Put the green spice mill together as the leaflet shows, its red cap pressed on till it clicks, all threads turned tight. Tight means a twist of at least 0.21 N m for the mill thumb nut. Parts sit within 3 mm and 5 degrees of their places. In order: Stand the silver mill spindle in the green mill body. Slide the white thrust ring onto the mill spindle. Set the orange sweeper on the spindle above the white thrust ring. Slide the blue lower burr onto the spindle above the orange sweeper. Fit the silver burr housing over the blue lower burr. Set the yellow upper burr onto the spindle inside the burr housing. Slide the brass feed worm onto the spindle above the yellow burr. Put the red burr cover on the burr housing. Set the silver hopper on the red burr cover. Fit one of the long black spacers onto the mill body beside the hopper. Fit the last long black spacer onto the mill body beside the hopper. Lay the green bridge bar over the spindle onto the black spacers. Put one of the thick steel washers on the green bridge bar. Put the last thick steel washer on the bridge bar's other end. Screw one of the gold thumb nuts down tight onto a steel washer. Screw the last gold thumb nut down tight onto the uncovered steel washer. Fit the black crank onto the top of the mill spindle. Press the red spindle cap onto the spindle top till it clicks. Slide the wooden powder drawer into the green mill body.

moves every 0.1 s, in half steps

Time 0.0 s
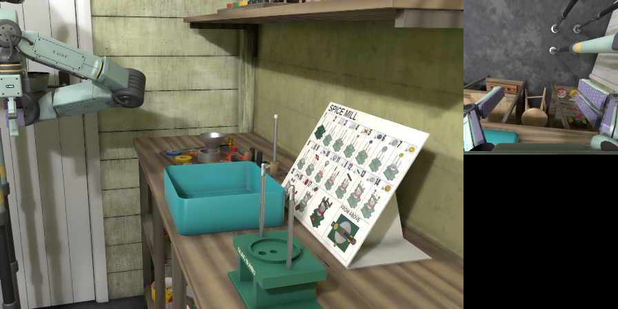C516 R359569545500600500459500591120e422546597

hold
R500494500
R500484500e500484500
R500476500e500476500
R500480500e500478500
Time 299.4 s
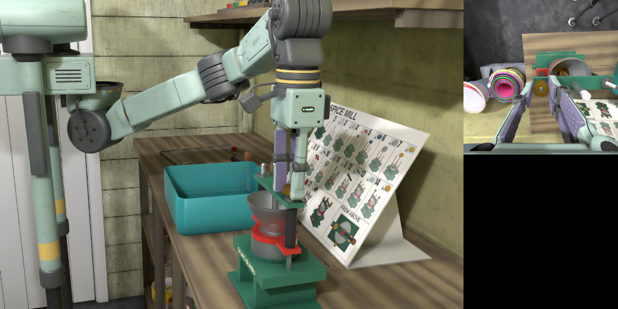C516 R524560419500600500483500599027e495527500

R502500502500612500500
R502500502500614500500
R502500500500614500500e502506498
R502500500500614500500
R502500500500614500500
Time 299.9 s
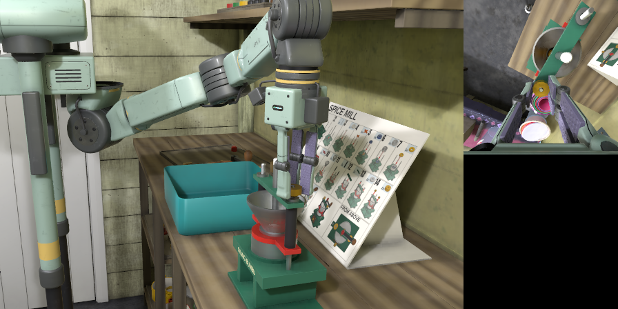C516 R523560419500600500576500565027e495529500

R504500499500612500500e500506498
R504500499500614500500
R504500499500612500500
R504500499498616500500e502504502
R504500499498614500500
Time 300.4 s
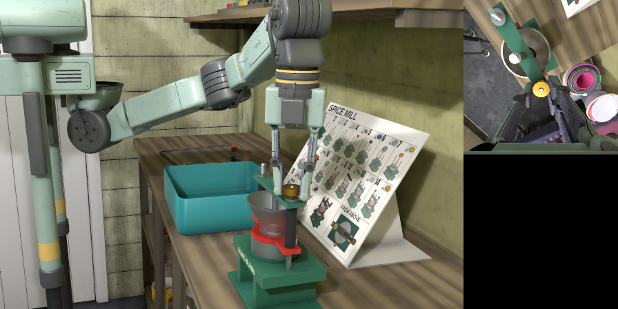C516 R523560420500600500595500468027e496531499

R504500499500612500500
R504500497500614500500e500508498
R502500498498614500500
R502500498498616500500
R502500498500614500500e500502498
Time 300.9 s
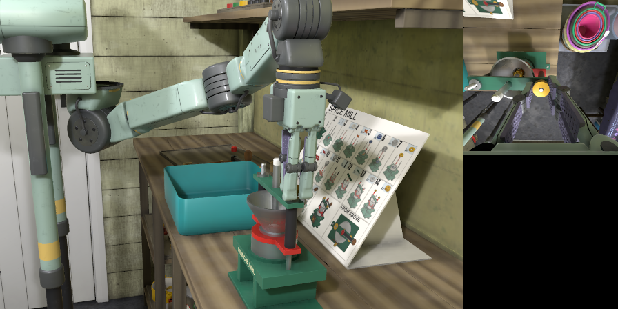C516 R524560420500600500520500402027e497533499

R502500498500612500500
R502500498498612500500
R502500498500614500500e498502500
R500500498500604500500
R500500498498590500510
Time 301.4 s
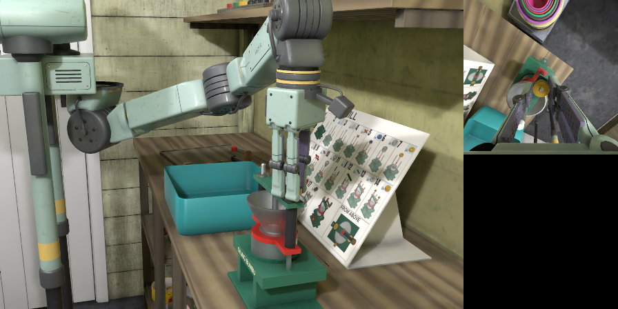C516 R524560420500600500431500428027e497533498

R500500498500554500500
R500500498500510500500
R500498500500462500500
R500500500500428500500e499494504
R500500500500404500500
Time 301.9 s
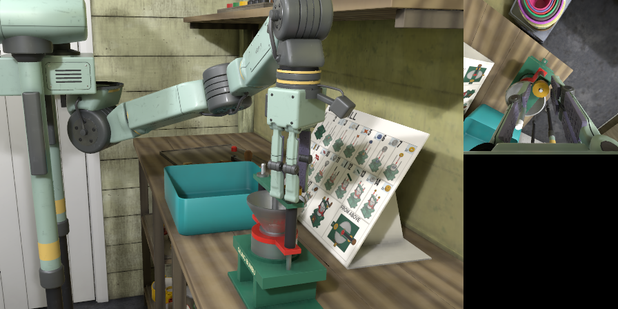C516 R524560419500600500446500416037e497534498

R500500500500394500500
R500500500500388500500e499494504
R500500500500388500500
R500498500500386500500
R500500500500388500500e498494502
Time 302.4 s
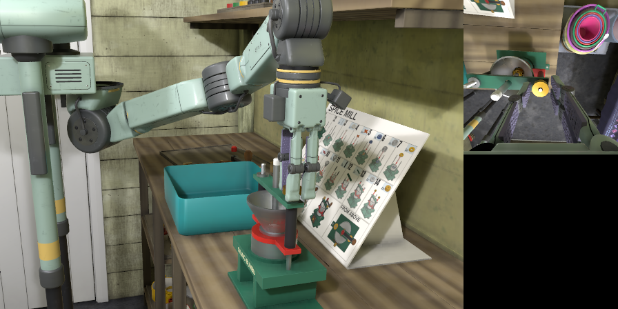C516 R524560419500600500543500410037e497533498

R500502500500388500500
R500500500500386500500e497492506
R500500500500388500500
R500500500500388500500
R500500500500390500500e498492502
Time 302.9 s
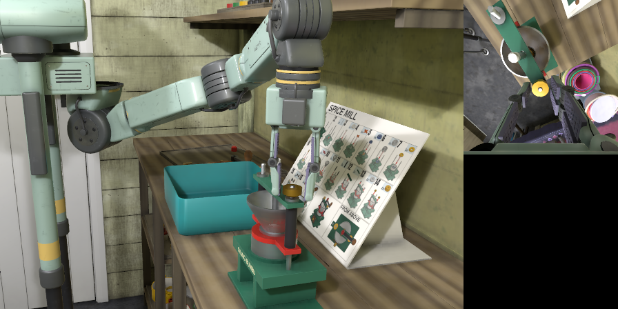C516 R524560419500600500599500489037e496531499

R500500500500386500500
R500498500500386500500e495486505
R500500500500388500500
R502500502500388500500
R500500500498388500500e501496504
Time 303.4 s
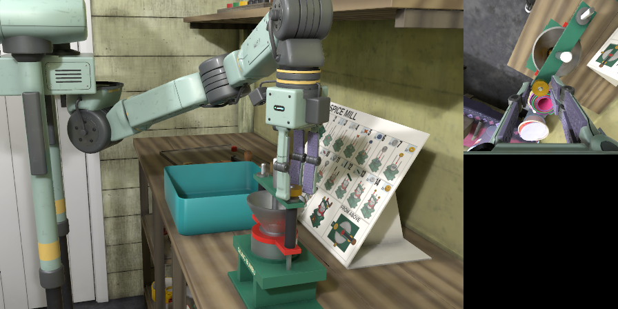C516 R524560419500600500561500580037e495529500

R500500500500388500500
R500500500500388500500e496488503
R500500500500388500500
R500500502500388500500
R500500500500388500500e494488503
